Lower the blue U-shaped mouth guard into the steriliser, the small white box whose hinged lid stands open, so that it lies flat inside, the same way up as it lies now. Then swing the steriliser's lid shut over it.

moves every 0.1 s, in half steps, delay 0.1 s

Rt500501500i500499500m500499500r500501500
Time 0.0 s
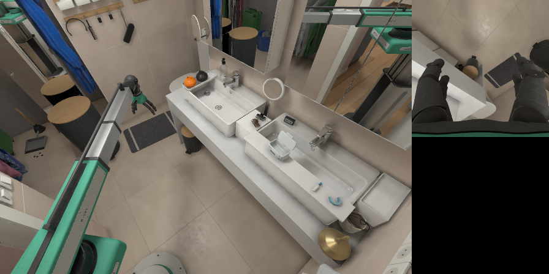C550 R373717497500600500401500514126t518426647i518574647m482574647r482426647e373655472

R509500491504506500500t500509500i500491500m500491500r500509500
R523500478511514499500t500512500i500488500m500488500r500512500
R537498465516522501500t500511500i500489500m500489500r500511500
R547496458519526502500t500507499i500490499m500490499r500510499
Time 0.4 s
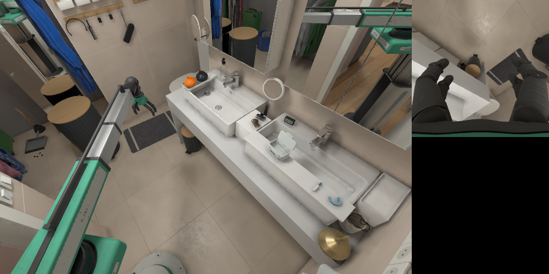C550 R377717494500600505402499521110t518437647i518563647m482563647r482437647e375655468

R552496455521528501500t500505500i500489500m500489500r500511500
R553494453521530501500t500505500i500489500m500489500r500511500
R551492454521530501500t500506500i500488500m500488500r500512500
R554490455521530501500t500508500i500489500m500489500r500511500
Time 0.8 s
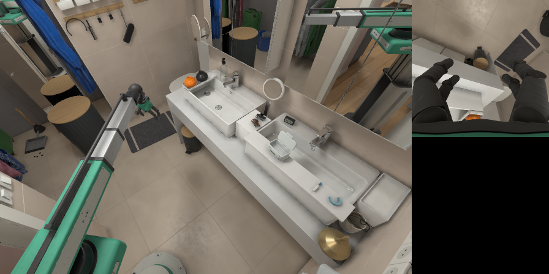C550 R387716485501598519408494539092t518443647i518552647m482552647r482448647e384655449

R554488455521530501500t500508500i500489500m500489500r500511500
R554488455521532501500t500509500i500488500m500488500r500512500
R554486455520532504500t500509500i500488500m500488500r500512500
R556486456520530504500t500509500i500488500m500488500r500512500
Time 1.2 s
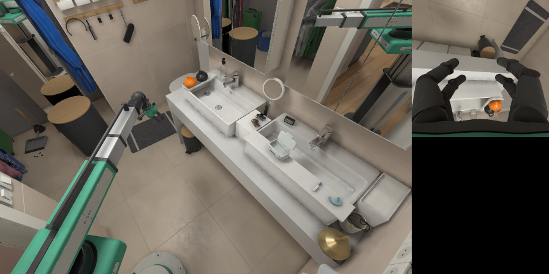C550 R400713474507593535422483561065t518455647i518536647m482536647r482464647e392655430

R556484456520530504500t500511500i500488500m500488500r500512500
R556484456520530504500t500512500i500489500m500489500r500511500
R558482455520530504500t500512500i500494500m500494500r500506500
R560482454520532504500t500512500i500496500m500496500r500504500
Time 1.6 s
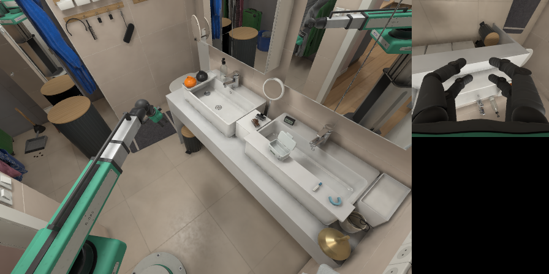C550 R413709465513588546439470573037t518469647i518522647m482522647r482478647e399655414

R560482454520532504500t500505498i500491497m500491497r500509497
R560482454518530505500t500516494i500475489m500475489r500525489
R562482453519530507500t500505499i500494498m500494498r500506498
R564482452519532507500t500512497i500488495m500488495r500512495
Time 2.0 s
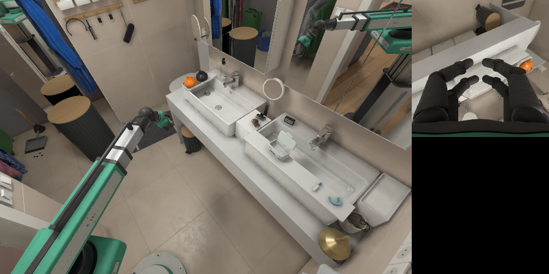C550 R425706456521582554456459580014t518480644i518511643m482511643r482489643e406655398

R565482454519530507500t500495503i500515506m500513505r500487505
R565480454519530507500t500494503
R566480453519532507500
R568482452519530507500
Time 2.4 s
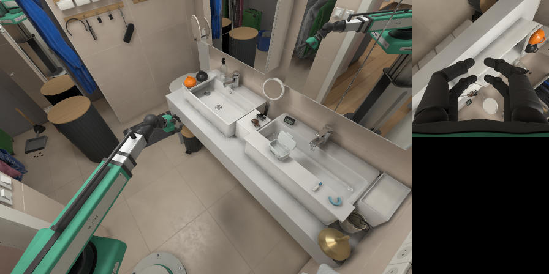C550 R440701445530575559478445580016t518483646i518514645m482515645r482485645e413655385

R570482451520530508500
R570482451520532508500
R571484453518530509500r500499500
R573486452518530509500
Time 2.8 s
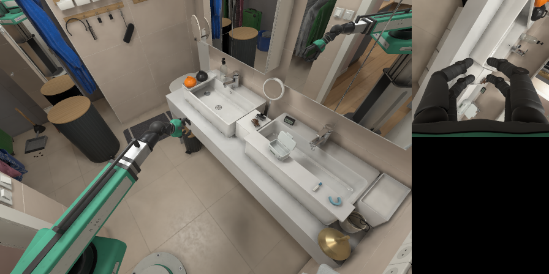C550 R458697433541567562504431572024t518480647i518520647m482519646r482481646e421655374

R574486451518530509500
R574486451518530509500
R576488451518532509500
R578488450518532509500
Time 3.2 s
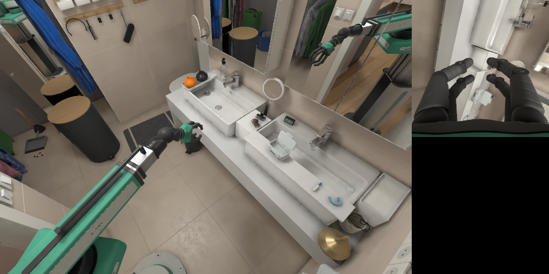C550 R475694422550562560525423559024t518480647i518520647m482519646r482480646e430655365

R577490448518530509500
R579490447519530511500
R580492449519530511500
R580494449517530512500
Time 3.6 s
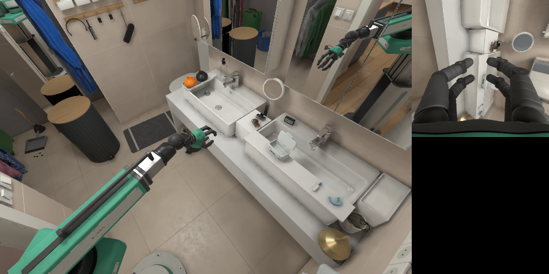C550 R492691410558559556544419539024t518480647i518520647m482519646r482480646e440655357

R582496448517530512500
R582498448517530512500
R582498448517530512500
R582498448517532512500
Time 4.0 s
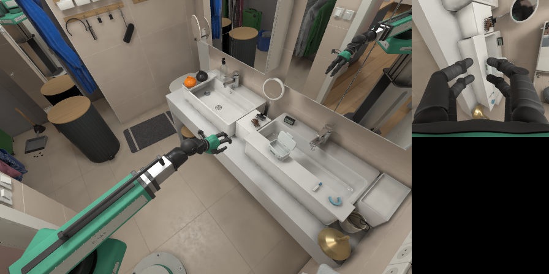C550 R511691398565557550558420517024t518480647i518520647m482519646r482480646e452655350

R583500447517530512500
R583500447517530512500
R583500447518530509500
R583500447518530509500
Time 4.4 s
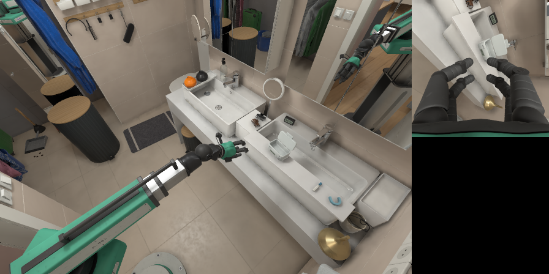C550 R530691386570557542566426491024t518480647i518520647m482519646r482480646e465655345

R586500448518530509500
R586500448518530509500
R584500449520532508500
R586498448520532508500
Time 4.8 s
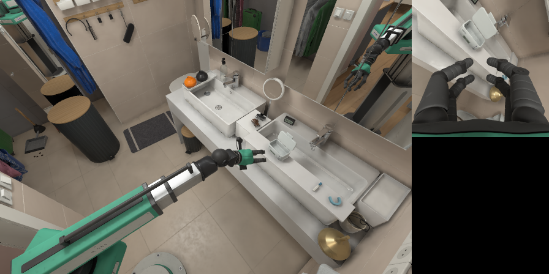C550 R547691375574558535567433469024t518480647i518520647m482519646r482480646e480655340

R586500448519530507500
R586500448519530507500
R586498448520530506500
R587498450520530506500
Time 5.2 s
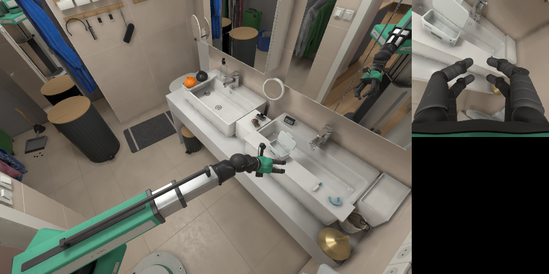C550 R568691362578558525559445441024t518480647i518520647m482519646r482480646e496655335

R588500452520530506500
R588500452520530506500
R587498450521530503500
R586498453521530503500
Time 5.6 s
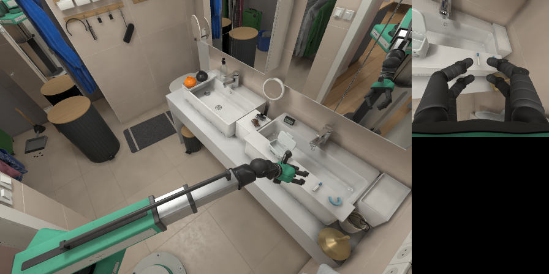C550 R586691351580558517548457423024t518480647i518520647m482519646r482480646e514655331

R589500454521530503500
R590500455519530502500
R590500457521530501500
R590500462521530501500
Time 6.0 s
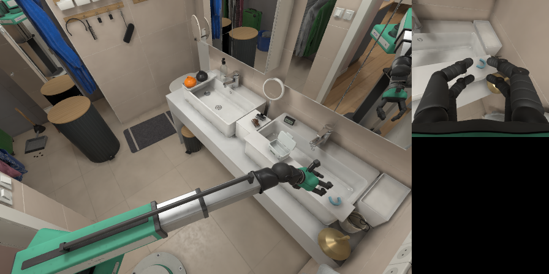C550 R608691339582557507526474407024t518480647i518520647m482519646r482480646e532655327

R566500471515522499500
R528498489
hold
R498500501500500500500
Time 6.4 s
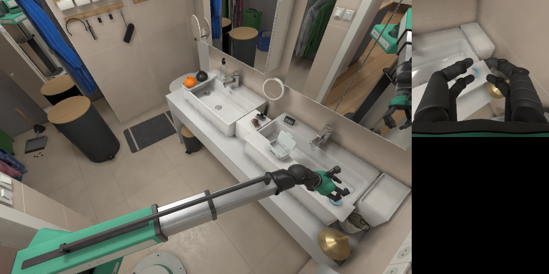C550 R619691334582557502514483402024t518480647i518520647m482519646r482480646e545655325

hold
R500500500
R525500492504508500500
R566500480515520499500
R586500477520526500500
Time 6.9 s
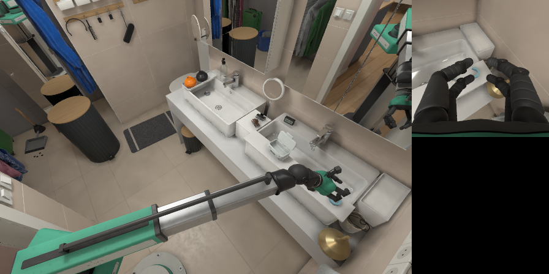C550 R621691333582557501512485402024t518480647i518520647m482519646r482480646e547655325

R581500484518526500500
R562500495513520500500
R540500501508512498500
R521498501504506498500
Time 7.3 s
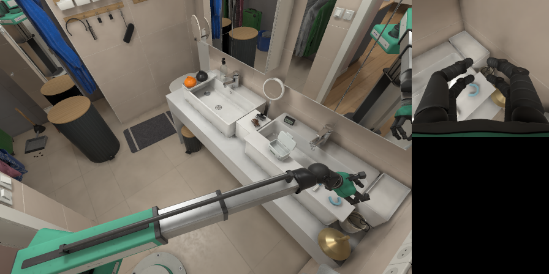C550 R638691330581558494494498400024t518480647i518520647m482519646r482480646e564655326

R507498501502502499500
hold
hold
hold
R500502500
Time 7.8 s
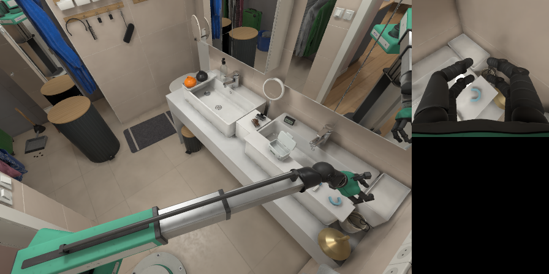C550 R641691330582557493491500400024t518480647i518520647m482519646r482480646e567655327

R500510500e500510500
R500526500e498528501
R500542500e501538502
R500552500e503544501
R500556500e504544500
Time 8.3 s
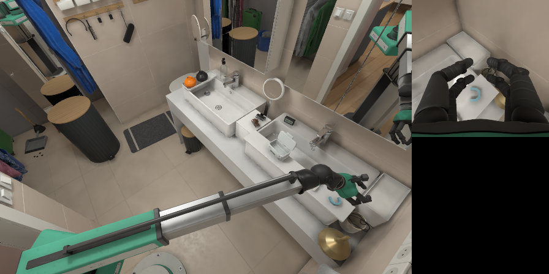C550 R641696330582557493491500400024t518480647i518520647m482519646r482480646e567661327

R500554500e504542500
R500550500e503542501
R500542500e498542501
R500526500e494534501
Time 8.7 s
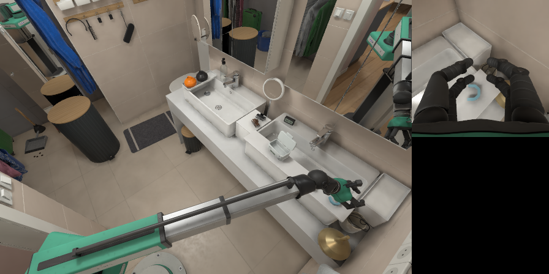C550 R641707330581559493491500400024t518480647i518520647m482519646r482480646e568671327

hold
hold
hold
hold
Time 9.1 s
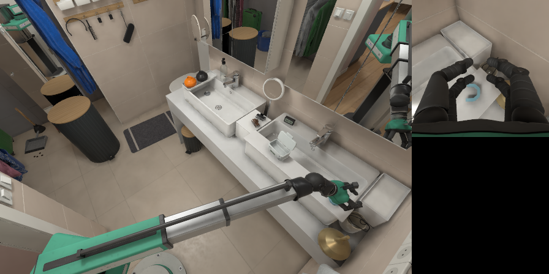C550 R641710330582557493491500400024t518480647i518520647m482519646r482480646e567675327

R490514507502502508500
R479528512501502517500
R484540512502500523500
R494546505503502530500
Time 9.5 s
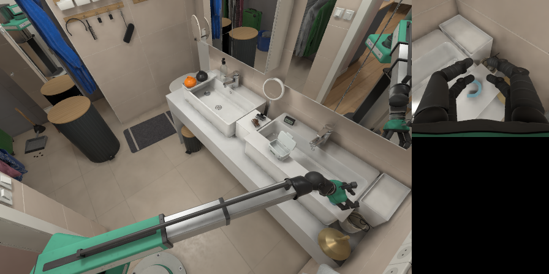C550 R639713331578562492490500401024t518480647i518520647m482519646r482480646e567675328

R501548502503502534500
R504544503504500536500
R504538500504500531500
R504530500503500525500
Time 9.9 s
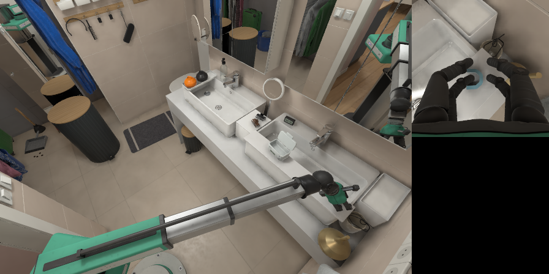C550 R638724332561579494489500401024t518480647i518520647m482519646r482480646e576675329

R504520500501500517500
R504512498501500511500
R502508499501500506500
Rm500501501
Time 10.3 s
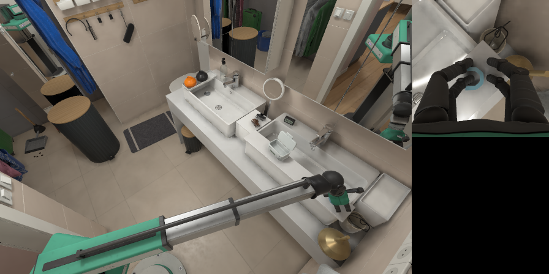C550 R638728332549587495489500401024t518480647i518520647m482519646r482480646e584675329

Rr500501501
hold
Rt500505500i500496500m500498501r500502501
R498502501498500496500i500495500m500497501r500503501
R497500499499500494500t500505500i500495500
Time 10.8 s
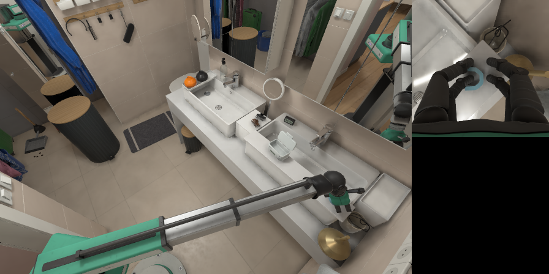C550 R638728332548588495489500401022t518481647i518519647m482519646r482479646e585675328

R498500501t500505500i500495500m500496501r500504501
R500500500t500505500i500495500m500496500r500504500
Rt500505500i500495500m500495500r500505500
Rt500505500i500494500m500495500r500505500
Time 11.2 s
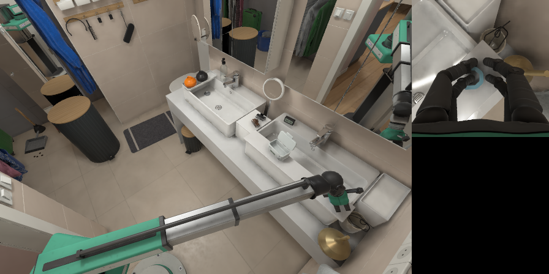C550 R638728332550586495490500401007t518489647i518512647m482517647r482481647e583675328

Rt500505500i500494500m500495500r500505500
Rt500505500i500494500m500495500r500505500
Rm500495500r500505500
Rm500495500r500505500
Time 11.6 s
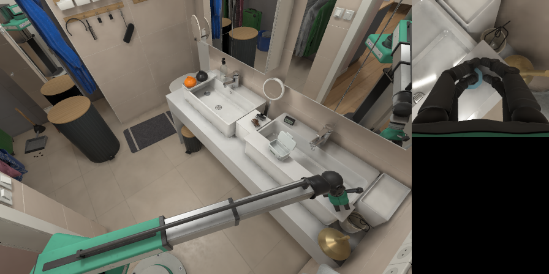C550 R638728332550586495490501401000t518494647i518507648m482512646r482485647e583675328

Rm500495500r500505500
Rt500504498i500494497m500497499r500503499
Rt500506497i500491496m500495498r500505498
hold
Rm500496498
R502492499t500505498e498490501
R502478499t500504498i500493497e498478501
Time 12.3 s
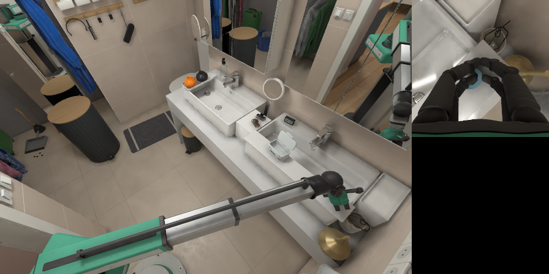C550 R638728332550586495490501401000t518495647i518507648m482509646r482486646e583675328

R502470499e498472501
R499478498e498480501
hold
Rt500504498
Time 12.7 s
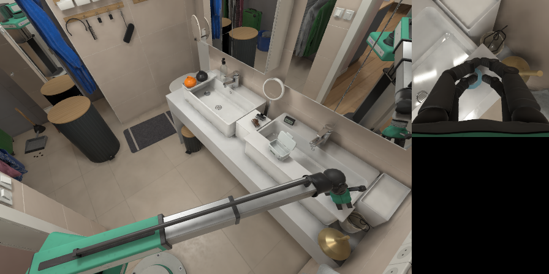C550 R638723332550586495489500401000t518494647i518506648m482510646r482486646e583670328

Ri500494497
hold
Rt500503498
Rt500495499i500504500
Rt500496499
Rt500490502i500507502
Rt500491502i500507502
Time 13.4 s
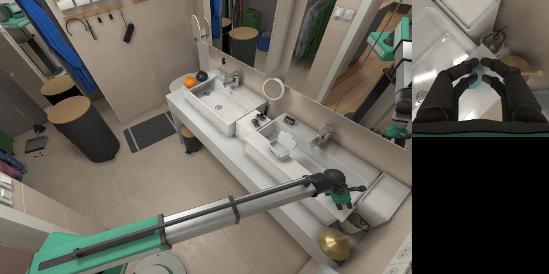C550 R638723332551586495489500401003t518490646i518509647m482510646r482486646e583670328

Rt500491502i500507502
Rt500491502i500507502
Rt500491502i500506502
Rt500491501i500506501
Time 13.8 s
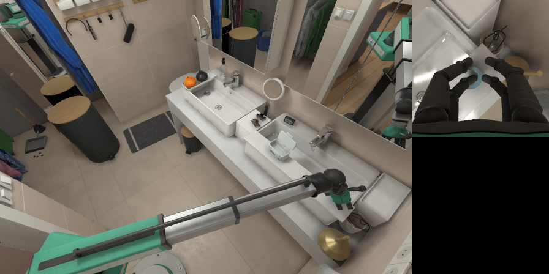C550 R638723332551586495489500401024t518478649i518518650m482510646r482486646e583670328

Rt500491501i500506501
hold
hold
R496490502498500490500t500476499i500522501
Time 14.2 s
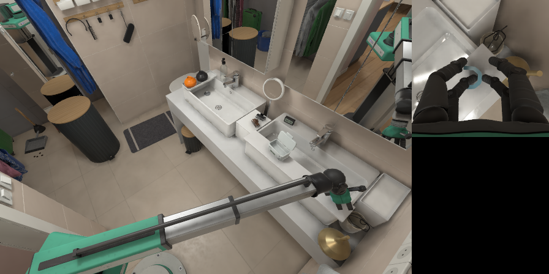C550 R638723332551586495489500401040t518468650i518524651m482510646r482486646e583670328

R491476504497498479500t500473498i500522501
R478466515498494472500t500477498i500522500
R469460528499490470500t500486498i500522497
R458460547499482470500t500490499i500522496
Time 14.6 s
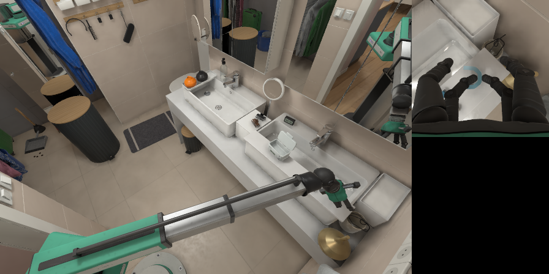C550 R635717334564577495493500400091t518440649i518547652m482510646r482486646e574670330

R447464561499476474500t500491499i500521495
R442470569501474479500
R438478576502474486500
R439484577502472490500
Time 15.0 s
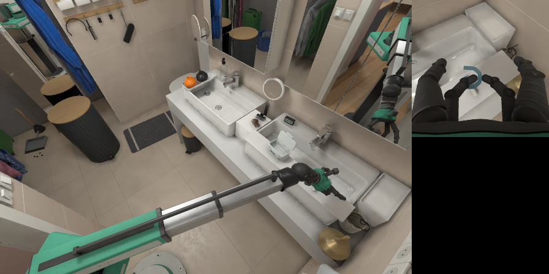C550 R624710349576564508510500401125t518430648i518570647m482510646r482486646e556670334

R440486579503472492500
R442490578501474493500
R442492578502474495500
R443494580503476496500
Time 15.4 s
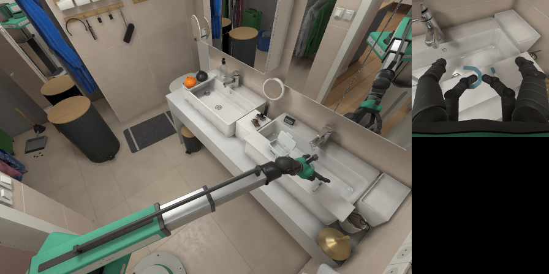C550 R610707367577560524531499405126t518429648i518571647m482510646r482486646e542670341

R443496580501478497500
R444498582502478499500
R445498584502480499500
R445498584502484499500
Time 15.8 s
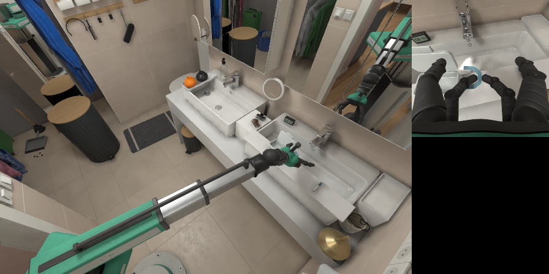C550 R598706386572558537546500411126t518429648i518572647m482510646r482486646e532670350

R445498586502488499500
R454500575
R465500565
R478500548
